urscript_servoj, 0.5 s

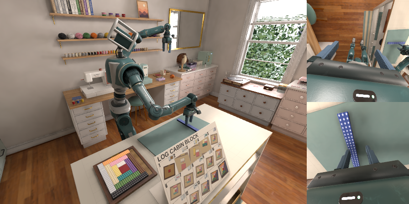R joints 15 50 -7 91 -129 101 79, 417 -452 918, -1 0 -100, -96 -29 1, 46. L joints 141 6 -132 48 -33 104 -151, 513 117 1385, 0 0 -100, 0 -100 0, 110. Torso joints 498. Base. Camera -212 -1173 1555, 37 81 -45, 91 -41 0
servoj([0.2605, 0.8752, -0.1218, 1.5927, -2.2432, 1.7578, 1.3702]) # right
rq_move(149) # right
servoj([2.4552, 0.1067, -2.3121, 0.8355, -0.5710, 1.8150, -2.6329]) # left
rq_move(0) # left
set_torso([0.498])
set_base([0.000, 0.000, 0.0000])

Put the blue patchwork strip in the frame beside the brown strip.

servoj([0.3473, 0.8353, -0.1802, 1.5394, -2.2759, 1.7631, 1.4237]) # right
servoj([2.4546, 0.1064, -2.3119, 0.8341, -0.5704, 1.8163, -2.6334]) # left
